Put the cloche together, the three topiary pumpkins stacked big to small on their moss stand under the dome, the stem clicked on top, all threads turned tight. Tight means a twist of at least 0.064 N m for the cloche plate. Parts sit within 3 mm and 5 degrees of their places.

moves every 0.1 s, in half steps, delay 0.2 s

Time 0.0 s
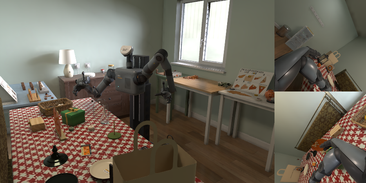C516 R381614671552501415420533451096t517487622i529606624m506607625r482607621e387660794 L549623644433497426426496567096t517513622i529394623m506393625r482393621e548545675

hold
R500496500 L500496500
R500486500e500486500 L500486500e500486500
R500474500e501472502 L500474500e503474500
R500462500e501462502 L500462500e502462499
R501454502e499456498 L501452502e496454501
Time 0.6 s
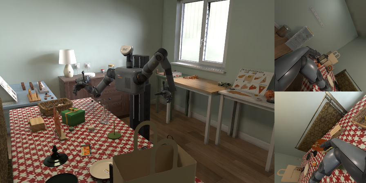C516 R381612671552501415420533451096t517487622i529606624m506607625r482607621e387659794 L548621644433497426426496567096t517513622i529394623m506393625r482393621e547544675

R500448500e495454497 L500448500e490448503
R500452500e496456498 L500452500e494454502
R498458501e500458500 L500458500e500460500
R500458500e501460502 L500460500e502460499
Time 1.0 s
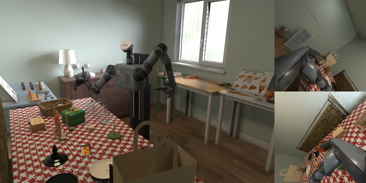C516 R382601671553501415420533451096t517487622i529606624m506607625r482607621e386650793 L549610644433497426426496567096t517513622i529394623m506393625r482393621e546534676

R500460500e500460500 L500460500e502460499
R500460500e500460500 L500460500e502460499
R500458500e499458498 L500458500e498458501
R500458500e499460498 L500458500e500460500
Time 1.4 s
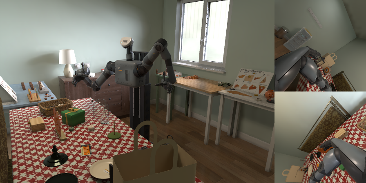C516 R381592671553501415420533451096t517487622i529606624m506607625r482607621e386641793 L549601644433497426426496567096t517513622i529394623m506393625r482393621e546525676

R500458500e500460500 L500460500e500460500
R500462500e501460502 L500462500e503462500
R500462500e501460502 L500462500e503462500
R500464500e503462503 L501464502e504464499
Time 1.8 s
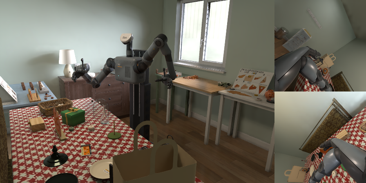C516 R381583671553501415420533451096t517487622i529606624m506607625r482607621e386632793 L549592644433497426426496567096t517513622i529394623m506393625r482393621e546516676

R500472500e507466505 L501472502e513472497
R500484500e507478505 L500484500e510482497
hold
hold
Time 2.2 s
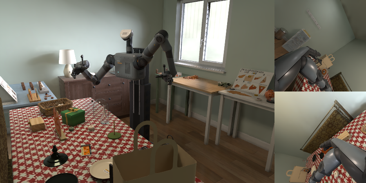C516 R381576671552501415420533451096t517487622i529606624m506607625r482607621e386623794 L549585644433497426426496567096t517513622i529394623m506393625r482393621e547508675

hold
L498498501
hold
hold
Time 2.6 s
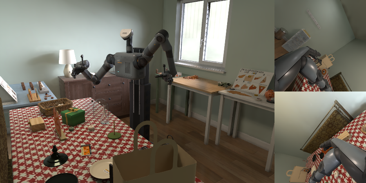C516 R381576671552501415420533451096t517487622i529606624m506607625r482607621e387622794 L548585644433497426426496567096t517513622i529394623m506393625r482393621e548508675

R503498500499500498500
R506494501498498494500
R508488504495496488500e497498503
R511482504493494482500e494494505
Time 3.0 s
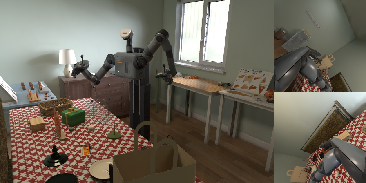C516 R382576671553500415420534451096t517487622i529606623m506607625r482607621e387623794 L549585644433497426426496567096t517513622i529394623m506393625r482393621e548508675

R515478506492492478500e495494504
R516472507491490474500e497496503
R518468509492488468500e495496504
R519464510489488462500e493494504
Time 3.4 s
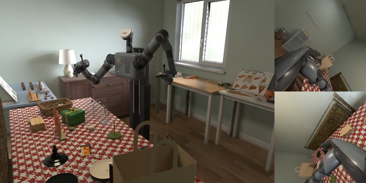C516 R385571673556488418428542445096t517487622i529606623m506607625r482607621e386622795 L548585644433497426426496567096t517513622i529394623m506393625r482393621e548508675

R516458513490486456500e494494505
R513454515489484452500e494494505
R510452518489484446500e494494505
R505450519490482441500e494494508
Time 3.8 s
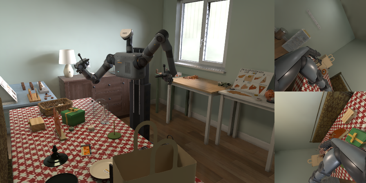C516 R389562675557465426450557435096t517487622i529606623m506607625r482607621e385621795 L549585644433497426426496567096t517513622i529394623m506393625r482393621e548508675

R499446521490480438500e492492506
R491446523492480434500e492492506
R482448523494478427500e492492506
R474450522496476423500e492492506
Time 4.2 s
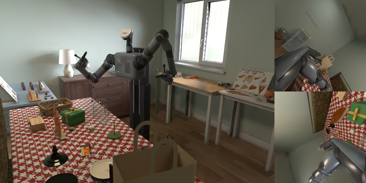C516 R389550680544437436489566426096t517487622i529606623m506607625r482607621e383619797 L549585644433497426426496567096t517513622i529394623m506393625r482393621e548508675

R464454519497476419500e492490506
R456460516499474415500e494490508
R448468512501472411500e492490506
R440476509504472408500e492490506
